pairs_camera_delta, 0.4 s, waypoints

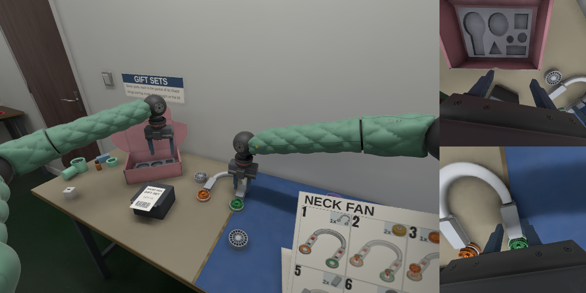R 92 172 772, 0 89 46, 93 17 -32, 40. L -257 23 830, 0 89 46, 100 -3 7, 76. Base. Camera 551, 0 -89 -46

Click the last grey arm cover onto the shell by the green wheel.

R: position x=+0 y=-3 z=-1 rotation rx=-0.1 ry=+0.0 rz=-0.1 | L: position x=+0 y=+0 z=+0 | base forward=+0 left=+0 turn_left=+0.0
